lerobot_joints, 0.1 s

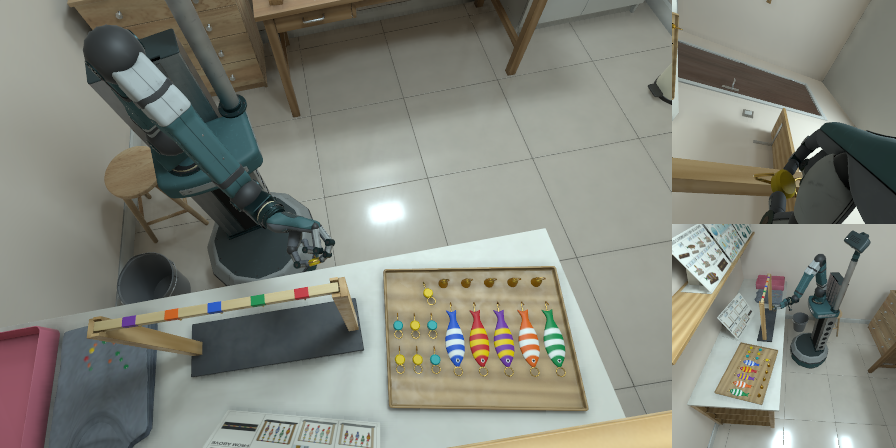R joints -28 13 135 -63 -58, 571 247 1159, 96 -7 -26, 19 86 47, 13, tips 18 28 106, 17 66 108, 6 45 63. Torso joints 648. Base. Camera 830 275 1908, -41 5 -91, 35 93 -10
{"j1.pos": -27.8, "j2.pos": 13.1, "j3.pos": 135.0, "j4.pos": -62.6, "j5.pos": -57.8, "grip.pos": 13, "thumb_x.pos": 17.8, "thumb_y.pos": 27.7, "thumb_z.pos": 106.3, "index_x.pos": 17.3, "index_y.pos": 65.9, "index_z.pos": 107.7, "middle_x.pos": 6.1, "middle_y.pos": 44.9, "middle_z.pos": 62.6, "t1.pos": 648.2, "forward.pos": 0.0, "left.pos": 0.0, "turn_left.pos": 0.0}

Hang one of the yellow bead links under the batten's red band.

{"j1.pos": -25.7, "j2.pos": 12.7, "j3.pos": 135.1, "j4.pos": -67.4, "j5.pos": -62.6, "grip.pos": 0, "thumb_x.pos": 18.2, "thumb_y.pos": 31.3, "thumb_z.pos": 104.5, "index_x.pos": 17.8, "index_y.pos": 61.6, "index_z.pos": 106.3, "middle_x.pos": 6.1, "middle_y.pos": 44.6, "middle_z.pos": 63.1, "t1.pos": 648.2, "forward.pos": 0.0, "left.pos": 0.0, "turn_left.pos": 0.0}
